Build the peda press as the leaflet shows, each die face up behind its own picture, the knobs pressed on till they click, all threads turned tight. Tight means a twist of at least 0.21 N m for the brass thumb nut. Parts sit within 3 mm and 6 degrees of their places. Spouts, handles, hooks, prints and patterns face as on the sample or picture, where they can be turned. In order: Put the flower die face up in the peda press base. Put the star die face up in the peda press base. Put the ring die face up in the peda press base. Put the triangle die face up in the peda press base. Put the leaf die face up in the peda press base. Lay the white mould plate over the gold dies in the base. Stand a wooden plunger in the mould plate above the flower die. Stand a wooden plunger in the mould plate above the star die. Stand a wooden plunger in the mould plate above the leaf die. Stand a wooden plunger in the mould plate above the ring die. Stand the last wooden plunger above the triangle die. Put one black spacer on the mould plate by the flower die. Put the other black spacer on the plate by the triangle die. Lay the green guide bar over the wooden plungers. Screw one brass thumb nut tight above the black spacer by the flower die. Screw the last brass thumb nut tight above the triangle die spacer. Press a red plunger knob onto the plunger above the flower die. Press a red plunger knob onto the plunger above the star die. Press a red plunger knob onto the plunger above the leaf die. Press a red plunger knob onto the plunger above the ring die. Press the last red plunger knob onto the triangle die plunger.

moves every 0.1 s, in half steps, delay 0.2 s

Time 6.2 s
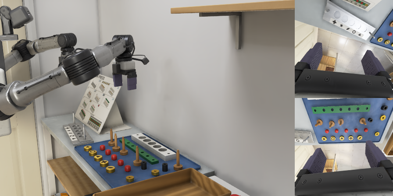C512 R477570622500600500560500420094e447536547 L401570710500600500560500420094e331538750

hold
hold
R498496498500484500460 L492492495
R494496494500468500460 L481482491
R487512485500462500460 L463464483
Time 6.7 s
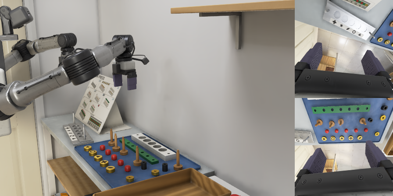C512 R477569621500600500563500423094e447536547 L400569710500600500560500420094e331538750

R482530477500462500461 L448450474
R478548472500462500500 L436436467
R474560468500462500500 L428430465
R474568468500462500500e491534455 L427428463
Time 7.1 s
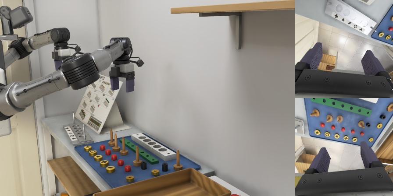C512 R474575617500600500582500443064e447541541 L390559705500600500560500420094e325533750

R474572468500462500500 L425426462
R474572468500462502500 L427426463e457454485
R474574468500462502500 L430430465
R476574468500462500500 L440440470
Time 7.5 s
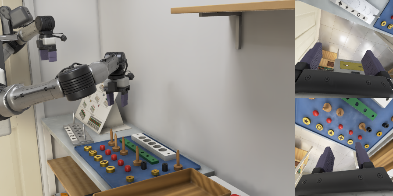C512 R468590610500600500595500469052e445549532 L375544697501600500560500420094e316524748

R476574470500462500500 L452454476
R478574470500462500500 L467468484
R478574470500462500500e486526473 L481480489
R478574472500462500500 L492492493
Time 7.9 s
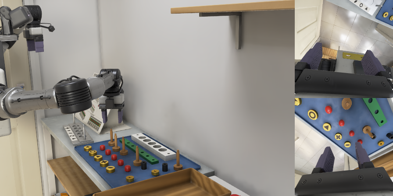C512 R463606604500600500600500497052e443558525 L364533692500600500560500420094e310518745

R478574474500462500500 L498498498
R480576474500462500500
R482574477500462500500
R484568479500462500500
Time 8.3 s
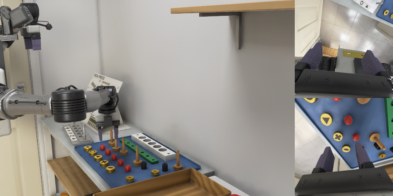C512 R459622598500600500597500525052e440564519 L363532691500600500560500420094e310517745

R487558483500466500500
R491548487500478500500
R495538492
R496526496
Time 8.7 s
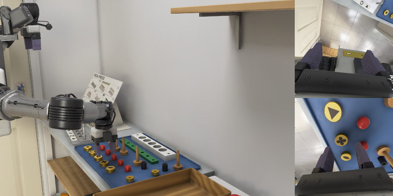C512 R456635594500600500588500547052e439568517 L363532691500600500560500420094e310517745

R498516498
hold
hold
hold
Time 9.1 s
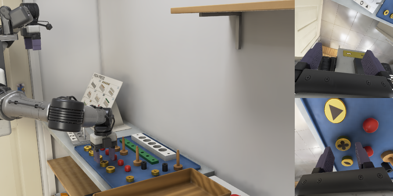C512 R455639594500600500588500547052e439569517 L363532691500600500560500420094e310517745

R500510500
R500520500
R500522500
R500518500
R500510500
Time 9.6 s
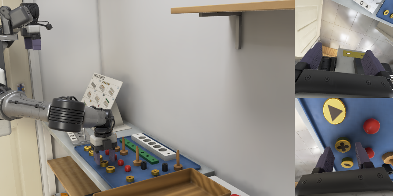C512 R455642594500600500588500547052e439569518 L363532691500600500560500420094e310517745

hold
hold
R500500500500500500460
R500500500500500500460
R500500500500500500460
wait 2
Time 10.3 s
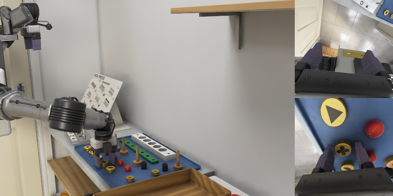C512 R455643594500600500588500547052e440570518 L363532691500600500560500420094e310517745

R500500500500500500460
R500500500500500500490
R500500500500500500490
R500498500500500500490
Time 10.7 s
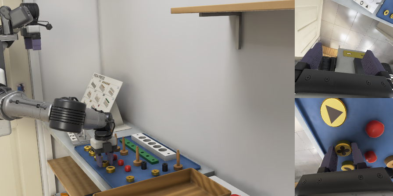C512 R455643594500600500588500547035e440570518 L363532691500600500560500420094e310517745

R500488502
R499476508
R498464530
R494456558500502500500
R492456584 L500500502
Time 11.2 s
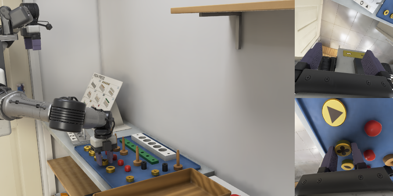C512 R455640595500600500588500547035e440568520 L363532691500600500560500420094e310517745

R489464599500502500500
R484474605500502500500
R480482605500504500500
R476486607
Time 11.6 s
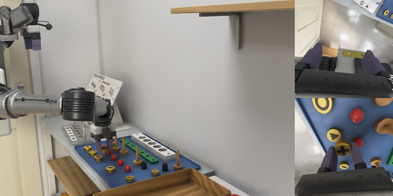C512 R453632613500600500589500546035e451563537 L363532691500600500560500420094e310517745

R474486606502502500500e530480609
R472488606502502500500e522480610
R470492604500504500500e514482611
R466496604
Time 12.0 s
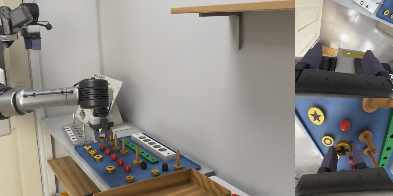C512 R448629636500600500590500544035e457559561 L363532691500600500560500420094e310517745

R462494604502502500500
R460494601502502500500
R459498599500504500500
R457500599e482498609
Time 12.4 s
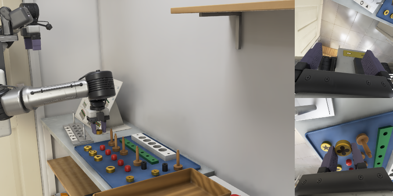C512 R440628658500600500591500542035e458558584 L363532691500600500560500420094e310518745

R453502599502502500500e476500605
R451502597502502500500e471502600
R447504594
R445504594500504500500
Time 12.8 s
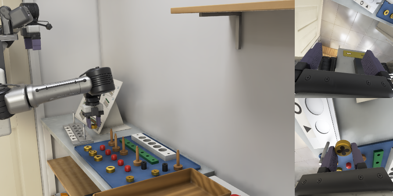C512 R431628679500600500592500540035e453559607 L363532691500600500560500420094e310518745

R443508592
R441510590e449514589
R439512590502502498500e444514586
R438514586e440520582
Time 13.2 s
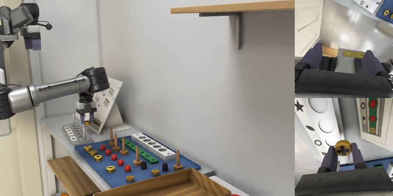C512 R419630699500600499592501538035e443562627 L363532691500600500560500420094e310517745

R440518578502504500500e441524572
R449522564e445524560
R462524547
R478520528
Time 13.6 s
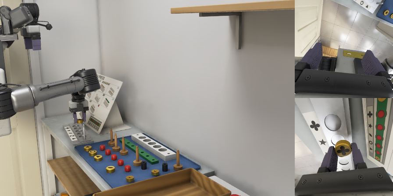C512 R406633716500600500593500536035e431567643 L363532691500600500560500420094e310517745

R489518513
hold
hold
R502500500
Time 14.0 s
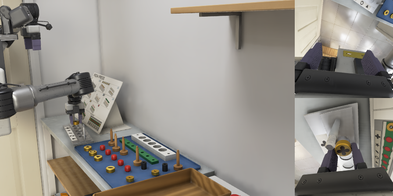C512 R401637722500600500593500536035e426570647 L363532691500600500560500420094e310517745

hold
hold
R500506500
R500514500
R498516500
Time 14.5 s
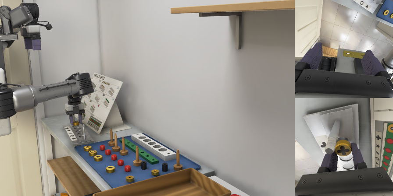C512 R401638722500600500593500536035e426570647 L363532691500600500560500420094e310517745

R498510500
R500506500
R502504500
hold
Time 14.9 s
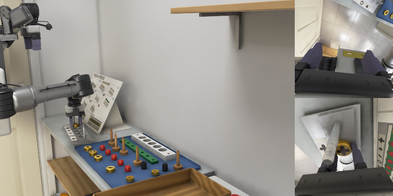C512 R401641722500600500593500536035e426572647 L363532691500600500560500420094e310517745

hold
R500502500500500500517
hold
hold
hold
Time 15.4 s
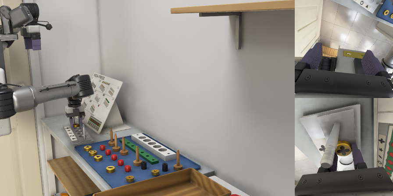C512 R401641722500600500593500536035e426572647 L363532691500600500560500420094e310517745

hold
hold
R500494498
R502484494
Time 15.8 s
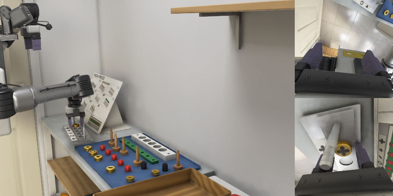C512 R401641722500600500593500536052e426572647 L363532691500600500560500420094e310517745

R510472477
R518466451500498500500e539464465
R525468428e554458442
R533474408500496500500e564466426
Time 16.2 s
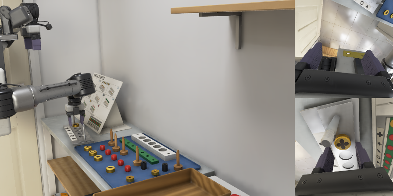C512 R403636717500600500593500537052e431568643 L363532691500600500560500420094e310517745

R538482398498496500500e564472416
R538490396498496500500e558476414
R538496396500496500500e553480412
R536498394500496500500e549484405
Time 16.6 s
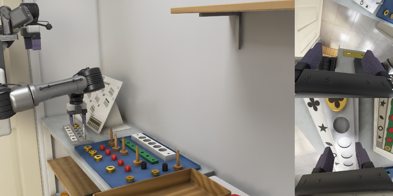C512 R410632696501600500592499539052e444561626 L363532691500600500560500420094e310517745

R538500394498494502500e543490405
R538504394498494502500e537494402
R538508396e534496396
R536510396500496500500e528498394
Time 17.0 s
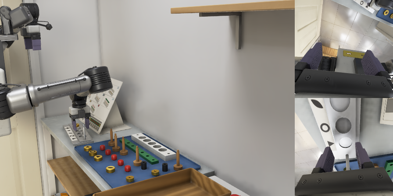C512 R418632674500600500591500543052e453559606 L363532691500600500560500420094e310517745

R536512396498496500500e522500393
R535514400498496500500e513504399
R533518412498496500500e509508406
R525520428500496500500e504510422
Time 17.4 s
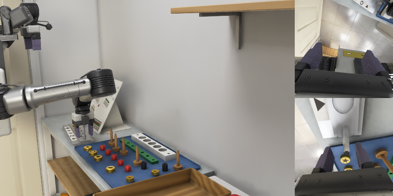C512 R426634652500600500589500545052e458559583 L363532691500600500560500420094e310517745

R518520451
R510518473
R505512488
hold
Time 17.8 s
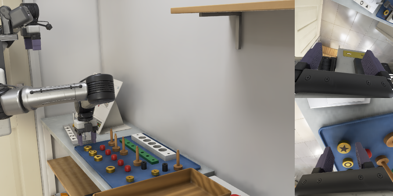C512 R430638641500600501589500547052e458561571 L363532691500600500560500420094e310517745

R500502498
hold
hold
R500510500
R500520500
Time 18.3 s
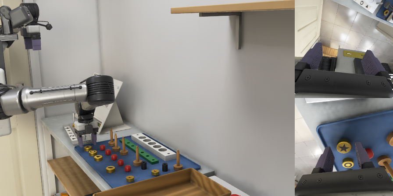C512 R430639640500600500589500547052e459561570 L363532691500600500560500420094e310517745

R500522500
R500516500
R500510500500498500500
hold
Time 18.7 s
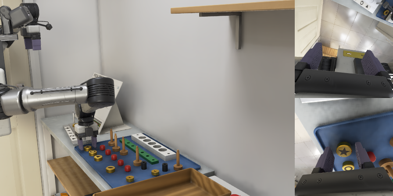C512 R430643640500600500588500547052e459564571 L363532691500600500560500420094e310517745

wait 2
R500500500500500500460
R500500500500500500460
R500500500500500500460
hold
R500500500500500500460
R500500500500500500460
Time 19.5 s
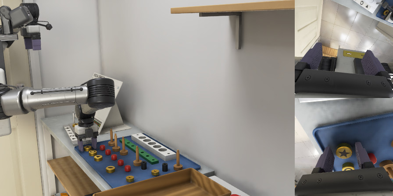C512 R430644640500600500588500547046e459564571 L363532691500600500560500420094e310517745

hold
hold
R500494500
R500482500
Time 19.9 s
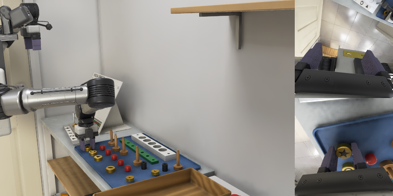C512 R430644640500600500588500547035e459564571 L363532691500600500560500420094e310517745

R496464506
R487444513500502500500
R472432526
R455432545500502500500e494454554
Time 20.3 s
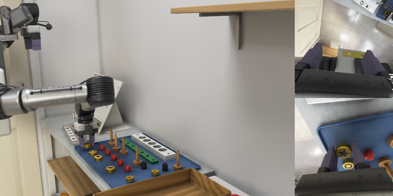C512 R429637641500600500588500547035e458561571 L363532691500600500560500420094e310517745

R443442562500504500500e490458581
R438456574500504500500e487468595
R440470580500504500500e483480601
R444478586500504500500e478488603
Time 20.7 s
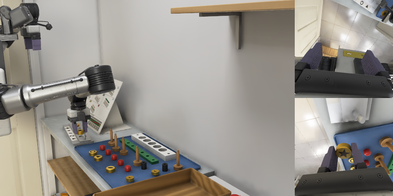C512 R418624653500600500589500545035e457552586 L363532691500600500560500420094e310517745

R451488593500504500500e472496604
R459496597500504500500e469500600
R467502600502504500500e465508594
R475508600502504500500e463514588
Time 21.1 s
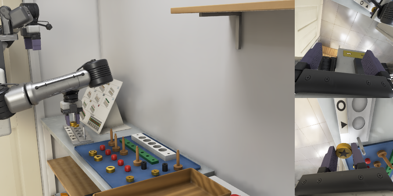C512 R407621673500600499591500542035e451551608 L363532691500600500560500420094e310517745

R485516601502506500500e462520581
R492522604e460528577
R501530600500504500500e459536573
R507538593500504500500e459540565
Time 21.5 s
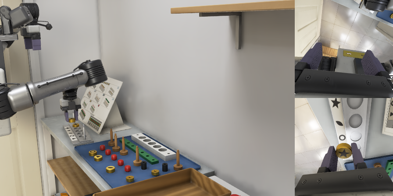C512 R403625694500600500592500539035e442555627 L363532691500600500560500420094e310517745

R511544575
R510546553
R508542531502502498500
R507532513
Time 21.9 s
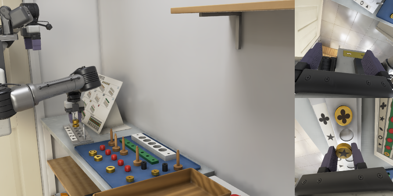C512 R404633711500600499593500537035e435564639 L363532691500600500560500420094e310517745

R506518502
R502506500
hold
hold
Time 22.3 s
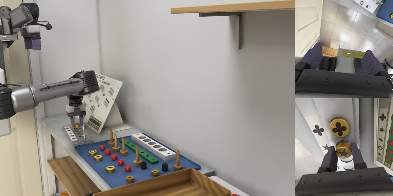C512 R405638712501600500593499536035e434567640 L363532691500600500560500420094e310517745

hold
R500506500
R500514500500498502500
R500516500
R502512500500500500500
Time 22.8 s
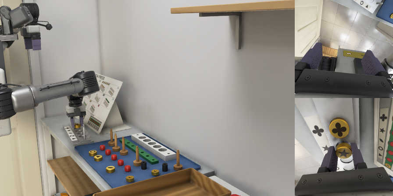C512 R405639712500600500593500537035e434568640 L363532691500600500560500420094e310517745

R502506500
R500504500
hold
hold
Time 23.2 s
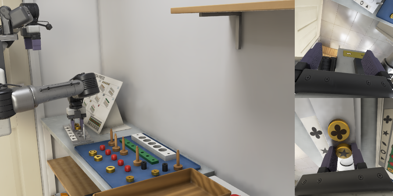C512 R405641712500600500593500537035e434570640 L363532691500600500560500420094e310517745

R500502500500500500517
hold
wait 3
R500500500
R500498500
